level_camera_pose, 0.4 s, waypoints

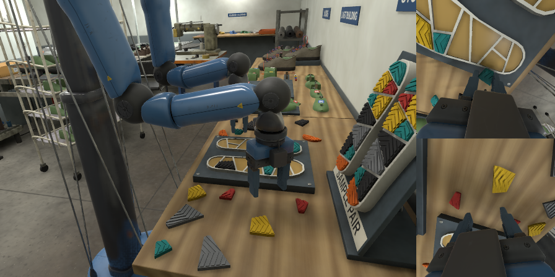R 123 380 547, 0 100 1, -95 1 -31, 64. L 91 375 903, 0 100 1, -100 0 1, 31. Base. Camera 432, -2 41 91, 100 5 0
R531595387500600501405501469064 L523594476500600501400500501031 B500500500

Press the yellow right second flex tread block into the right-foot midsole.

R524600368500600500401500486064 L517595461500600500400500501021
